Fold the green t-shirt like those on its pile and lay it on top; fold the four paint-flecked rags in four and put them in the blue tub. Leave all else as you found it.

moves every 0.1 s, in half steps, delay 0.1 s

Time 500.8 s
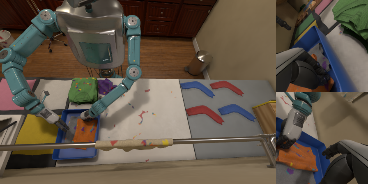C563 R407689290507597479583483447096t515488623i522605624m504606625e341646370 L439719307503600495598498521000t513454623i521453625m504453625e511653360

L500494498
L498484496
L498476494
L498472494
L498472492
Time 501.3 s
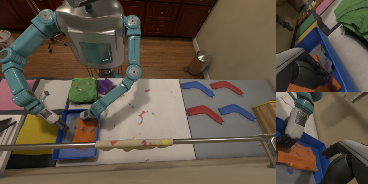C563 R407689290507597479583483447096t515488623i522605624m504606625e341646370 L439716306503600495598498521000t513454623i521453625m504453625e511651359

L496472492
L496474492t502503501i500497500m500496500
L498474494t501504501i501496501m500496501
L500482496t501502500i501498501
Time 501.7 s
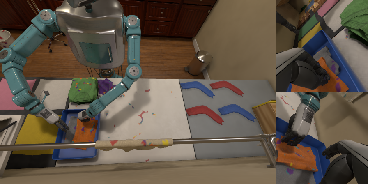C563 R407689290507597479583483447096t515488623i522605624m504606625e341646370 L438710304503600495598498521000t514456624i522450625m504452625e511648358

Lt500497498i500502499m499499500
Lt500499499i500502499
Lt500498499
hold
